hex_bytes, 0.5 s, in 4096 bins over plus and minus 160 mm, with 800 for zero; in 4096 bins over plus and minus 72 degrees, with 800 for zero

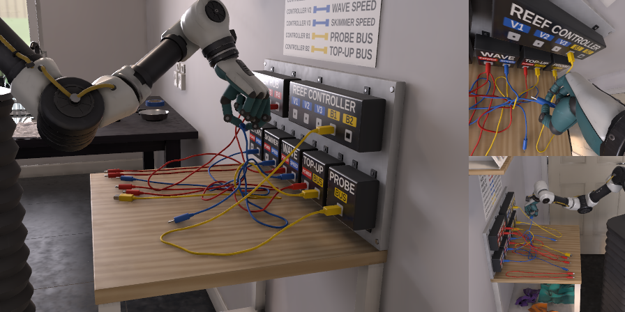R 20 192 913, -15 99 1, 94 14 -32, 1, tips 18 34 107, 18 56 109, 7 45 62, -10 43 56, -22 42 51. Base. Camera 373, 0 26 97, 100 -1 0

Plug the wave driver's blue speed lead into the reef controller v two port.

9057D65F4617A40B06FFF800800800800800800800800800800800800800800800800800800
